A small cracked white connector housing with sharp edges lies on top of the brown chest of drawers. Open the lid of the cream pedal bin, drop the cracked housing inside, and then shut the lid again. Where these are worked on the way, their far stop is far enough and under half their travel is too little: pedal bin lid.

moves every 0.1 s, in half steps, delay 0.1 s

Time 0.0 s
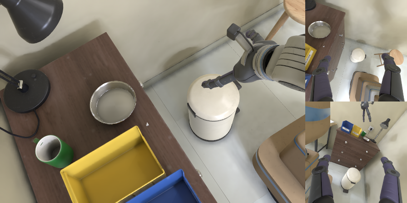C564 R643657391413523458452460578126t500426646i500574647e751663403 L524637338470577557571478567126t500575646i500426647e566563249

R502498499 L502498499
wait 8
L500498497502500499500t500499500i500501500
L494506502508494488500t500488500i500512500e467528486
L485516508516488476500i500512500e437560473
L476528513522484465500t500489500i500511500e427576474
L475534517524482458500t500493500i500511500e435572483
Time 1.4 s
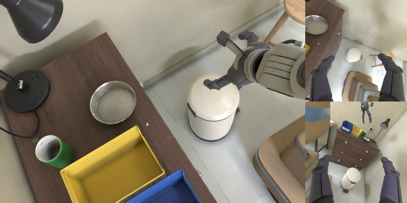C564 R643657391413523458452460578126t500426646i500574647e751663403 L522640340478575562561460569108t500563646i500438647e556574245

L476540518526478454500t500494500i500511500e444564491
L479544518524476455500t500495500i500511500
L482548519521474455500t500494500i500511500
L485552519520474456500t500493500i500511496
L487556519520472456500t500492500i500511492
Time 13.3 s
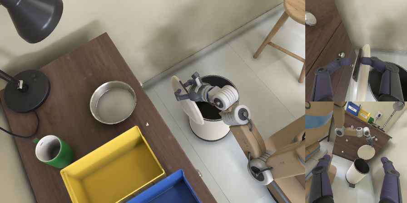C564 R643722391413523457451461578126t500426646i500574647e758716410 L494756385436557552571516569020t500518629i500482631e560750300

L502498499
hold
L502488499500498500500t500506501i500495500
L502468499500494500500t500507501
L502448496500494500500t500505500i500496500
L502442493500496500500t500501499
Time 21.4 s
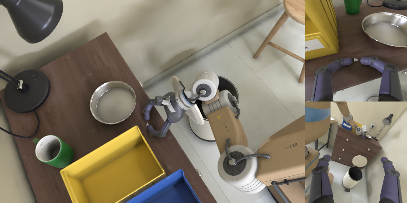C564 R643671391413523457451461578126t500426646i500574647e757665407 L466706329421557479473499596018t500518630i500483630e529668283

hold
hold
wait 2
Lt500495500i500505500
hold
hold
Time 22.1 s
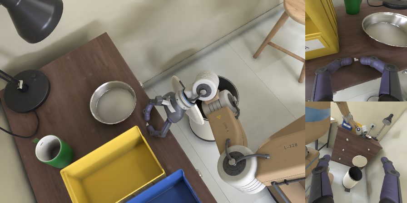C564 R643671391413523457451461578126t500426646i500574647e757665407 L467706329421558478473500596014t500515630i500485630e529667283

Lt500497500i500505500
Lt500497500i500505500
Lt500497500
Lt500497500i500505500
Lt500500499i500502499
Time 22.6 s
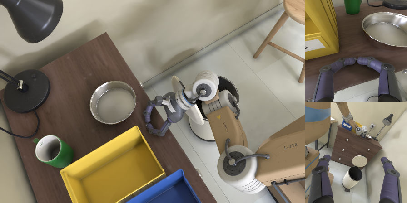C564 R643671391413523457451461578126t500426646i500574647e757665407 L467706329421558478473500596003t500511630i500491631e529667283

Lt500499498i500505497
Li500504497
L502496499t500498499i500503498
L502490499
L502480499
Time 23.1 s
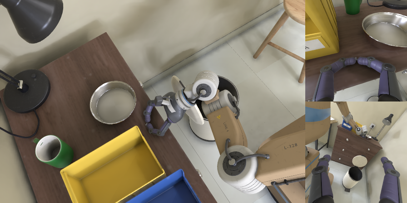C564 R643671391413523457451461578126t500426646i500574647e757665407 L466706329421558478473500596003t500511630i500492630e529667282

L502470499
L502466499
L502476499
L502488499
hold
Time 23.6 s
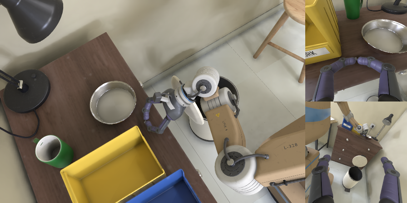C564 R643671391413523457451461578126t500426646i500574647e757665407 L466700329421558478473500596003t500511630i500491630e527663282

hold
L502466496498504501500
L504440499498510501500
L514452528501522502500
L526482563503534503500
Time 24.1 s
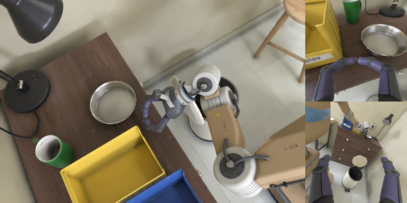C564 R643670391413523457451461578126t500426646i500574647e757665407 L467692329420557483479500598003t500511630i500491630e525660279

L541510586503540503500
L552530596504540502500
L558544593506536500500
L565552592504534499500t500497499
L567556585502532499500i500504498
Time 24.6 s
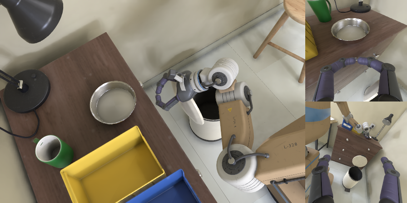C564 R643671391413523457451461578126t500426646i500574647e757665407 L479699354418556512513497599003t500511630i500491630e530670286

L570562583502530499500t500497498
L570564574504526499500t500496498i500505498
L575568573504526499500
L578568570503526497500
L578566568503526497500t500497498i500506497
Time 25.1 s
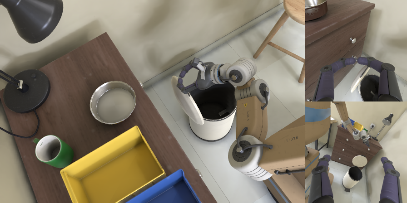C564 R643671391413523457451461578126t500426646i500574647e757665407 L498717376425557534537495593003t500511630i500491631e542684294

L578566565503526497500e544536523
L580566561502524499500e540528524
L568554550503520497500e535522522
L551538537503516497500
L529520517502510499500
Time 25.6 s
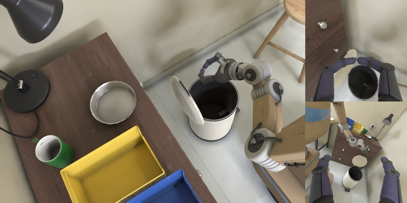C564 R643671391413523457451461578126t500426646i500574647e757665407 L519735393435557550556492582003t500511630i500491631e552691300

Li500505497
L502498499t500498499i500503498
hold
hold
R500504497e498508501 L500502497e511514498
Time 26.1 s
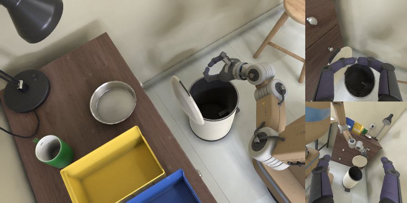C564 R643671391413523457451461578126t500426646i500574647e757665407 L520736394436558551558492581003t500511630i500491631e553692300

R500514497e497518503 L500514497e530534498
R500524497e497528503 L500526497e538550498
R502532499e497536503 L500534497e540558500
R502544499e498544501 L500544497e541562501
R502552499e499548498 L500552497e544562504
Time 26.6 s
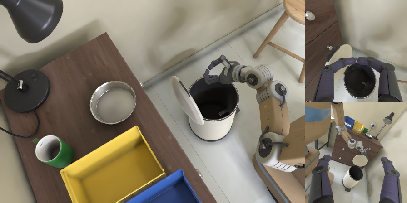C564 R643678391413523457451461578126t500426646i500574647e757673407 L520743394436558551558492581003t500511630i500491631e562705299

R499546498e498544501 L502546499e534556505
R499542498e497544503 L502542499e528554505
R500540497e498542504 L500540500e524550506
R500538497e498542504 L499538498e520548504
R500538497e498542504 L500538497e520548504
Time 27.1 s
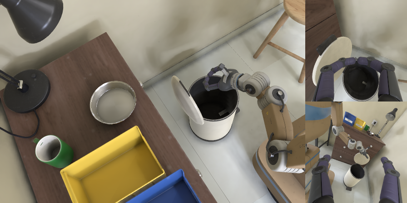C564 R643691391413523457451461578126t500426646i500574647e758685407 L520756394436558551558492581003t500511630i500491631e570719300

R500540500e498544504 L500540497e521550506
R502540499e498544504 L502540499e522550507
R500540497499500498500e498544504 L502542499e521548508
R500538497e498540504 L499536498e517546507
R500538497500500500500e498540504 L499536498e518546508
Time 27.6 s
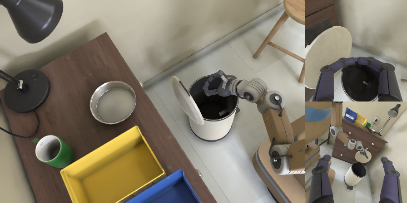C564 R643702391413524457451462578126t500426646i500574647e758696408 L520768393436558551558492581003t500511630i500491631e575732301

R500536497e498540504 L502538499e518546508
R500540497e498542504 L502542499e521546508
R499536498e498540504 L499536498e521544508
R500536497e498540504 L499534498e521544508
R500538497e500540503 L499538498e522544510
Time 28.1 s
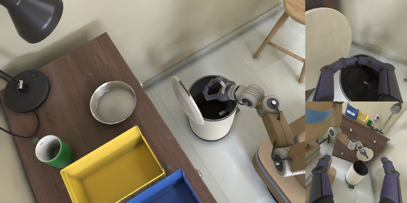C564 R643713391413523457451462578126t500426646i500574647e758707409 L520778393436558551558492581003t500511630i500491631e580744302

R502538499e501540504 L500536500e525544513
R499532498e500538506 L500530500e526544514
R500522497e499532511 L500522500e526542514
R500512497501500502500e502510511 L500510500e526526514
Re504494507 L499502498501500502500e522508513
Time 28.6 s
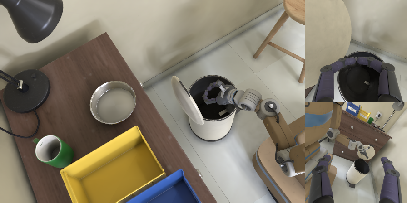C564 R643722391413523457451461578126t500426646i500574647e759715411 L520787394436558551558492581003t500511630i500491631e587755306

hold
L500500497
hold
hold
L503506500494510505500
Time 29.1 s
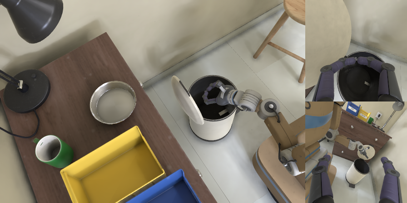C564 R643722391413523457452461578126t500426646i500574647e759714411 L520787394436557551558492581003t500511630i500491631e589755306

L503512503489522512500
L504518505485532519500
L505524506482538521500
L507532508482542521500
L507536508482544521500
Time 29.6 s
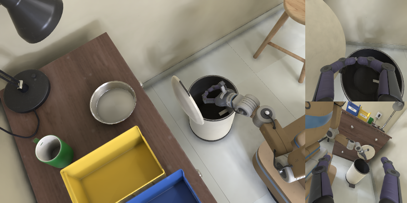C564 R643722391413523457452461578126t500426646i500574647e759714411 L521793396443555561578514561003t500511630i500491631e582755299

L508540509483544520500
L509548508483544517500t500497498i500504498
L514560509482546516500
L518570514484546512500i500505497
L520574514486540505500t500496498i500506497
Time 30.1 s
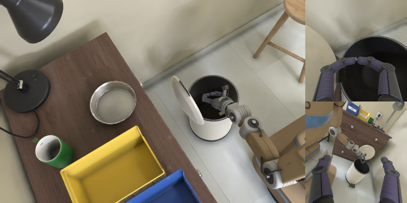C564 R643722391413523457452461578126t500426646i500574647e759714411 L525808399461558572591535521003t500511630i500491631e570753296

L522574513487532501500
L522564510487524498500
L522552510492518497500t500497498i500504498
L512530505495510497500t500499499i500502499
Lt500501500i500499500
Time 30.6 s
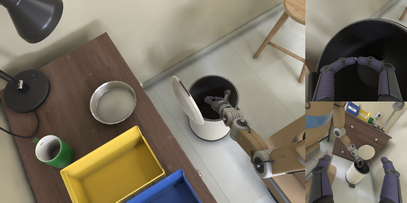C564 R643722391413523457452461578126t500426646i500574647e759714411 L531824402477564573593536499003t500511630i500491631e565752304

L502498499t500504500i500497500
Lt500506500i500494500
Li500493500
hold
hold
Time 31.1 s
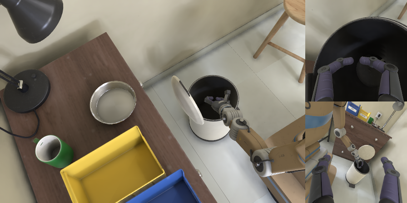C564 R643722391413523457452461578126t500426646i500574647e759714411 L531824402477565573594535498015t500517630i500485631e565751304

hold
hold
hold
Lt500499500
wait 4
L499498498
hold
hold
hold
L490466504503498503500t500507500i500493500
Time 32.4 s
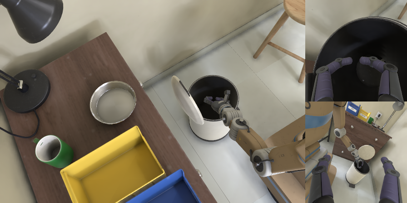C564 R643722391413523457452461578126t500426646i500574647e759714411 L531824402477565573594535498016t500516630i500484631e565751304

L479432510504496507500e487498479
L471408512504492510500e486496475
L469394514505488512500e489496481
L470386511504486510500
L471382507505484509500
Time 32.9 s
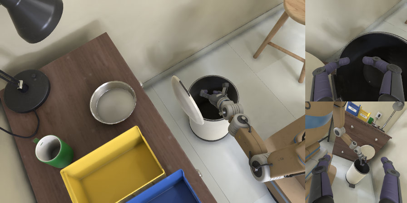C564 R643722391413523457452461578126t500426646i500574647e759714411 L523800405466560572590543507029t500523630i500477631e562751299

L473384502505482506500
L475384498505480503500
L473382494506480500500
L473384487507478499500e483494514
L469388480509474498500e479492516
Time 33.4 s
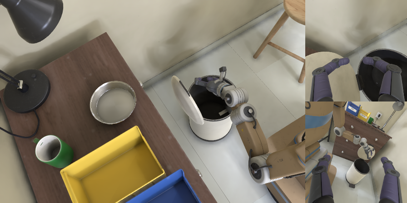C564 R643722391413523457452461578126t500426646i500574647e759714411 L516769404452556568586544526030t500523630i500477631e560750300

L465392472510472494500e477490520
L455400457512468489500e473486515
L445416447514464485500e467484508
L444444442514462485500e465482499
L444466442512464487500e465482493
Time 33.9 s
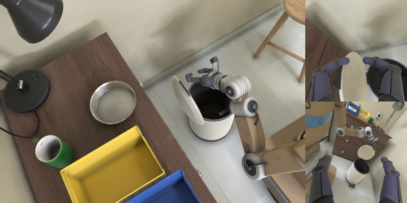C564 R643722391413523457452461578126t500426646i500574647e759714411 L505747394440555559579532552030t500523630i500477631e553747302

L450480446509468486500e467482486
L455486452508472488500
L473492473505484493500
L489496491502492499500
L499498498
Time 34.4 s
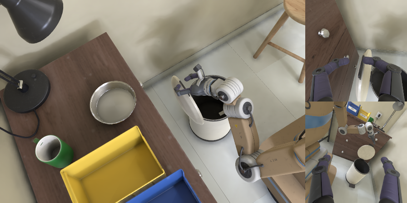C564 R643722391413523457452461578126t500426646i500574647e759714411 L494743383434557548568520570030t500523630i500477631e549744300

hold
L502502499t500499500i500501500
L497524500499498498500
L496546501496498498500
L504554507496500498500
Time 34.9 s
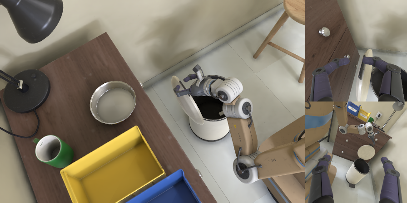C564 R643722391413523457452461578126t500426646i500574647e759714411 L493747383433558546567521571028t500523630i500477631e548744298

L515550514494504500500t500496500i500504500
L531530520496508501500t500498499i500504498
L548508524498514504500t500497500i500504500
L566500533495524507500t500500499i500503499
L579502542492532509500t500498499i500505498
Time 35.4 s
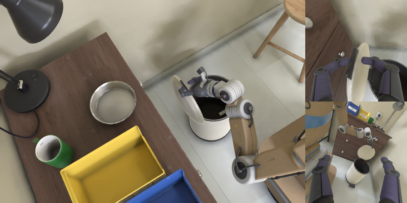C564 R643722391413523457452461578126t500426646i500574647e759714411 L501756388435558549572525565022t500520630i500481631e545742297

L596512552489540512500
L604526555485544513500t500498499i500505498
L607542555482546516500t500500501i500498501
L604556552483546517500i500497502
L599568549482546521500i500496502
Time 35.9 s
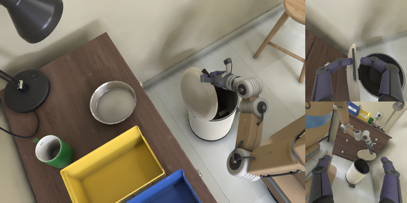C564 R643722391413523457452461578126t500426646i500574647e759714411 L527764403449558563586542530017t500518629i500484629e543740303

L591576546479544524500i500498501
L578582538478542527500i500499501e519508537
L572590533480544531500
L558592527478542533500
L549594523476540534500
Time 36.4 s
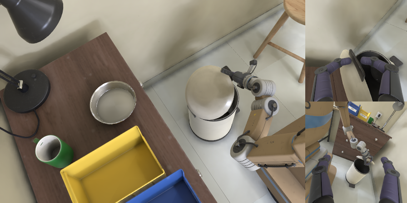C564 R643722391413523457452461578126t500426646i500574647e759714411 L549786414460559570574566487020t500519630i500481631e549743313

L540592518478536533500
L530590513480532531500e531506542
L521578508483524526500e531504539
L512562505487516522500e532506530
L508546501490512516500e530506525
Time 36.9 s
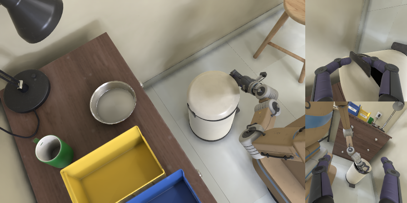C564 R643722391413523457452461578126t500426646i500574647e759714411 L557810418462561570545578456021t500519630i500481631e558745323

L504530499494510511500
L502520499495506507500
L502512499497504505500
L502508499
L502506499498502501500
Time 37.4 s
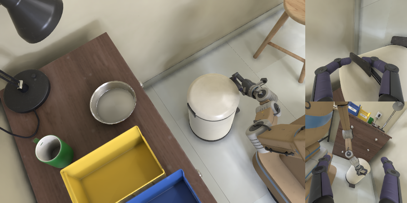C564 R643722391413523457452461578126t500426646i500574647e759714411 L558818419462560570534580450021t500519630i500481631e563746326

L500506497
L499506498
L499504498498500501500
hold
hold
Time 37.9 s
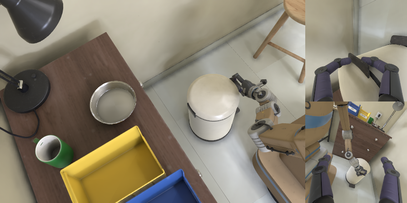C564 R643722391413523457452461578126t500426646i500574647e759714411 L558820419461561569533579449020t500519630i500481631e564746326

L515498481498510501500t500505500i500496500
L531498465497520503500
L531488457497520503500
L526472456500514500500t500504500i500496500
L521454457502510499500t500506501i500494500e453486464
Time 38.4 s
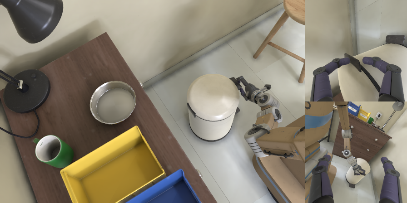C564 R643722391413523457452461578126t500426646i500574647e759714411 L564818412469562572525579444029t500523630i500478631e557746318

L515438460503508497500t500505500
L509426465
L505418472503502497500t500503500i500496500
L500406482505502496500t500505501i500494501e454472481
L494396490506502498500i500495501e455468489
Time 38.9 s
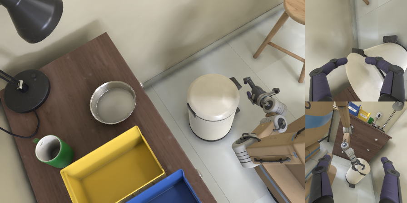C564 R643722391413523457452461578126t500426646i500574647e759714411 L567800402474562575525579443042t500530630i500471631e544740311

L492408497506500498500e465472493
L490428501504500499500e476480497
L493458501e487490501
hold
hold
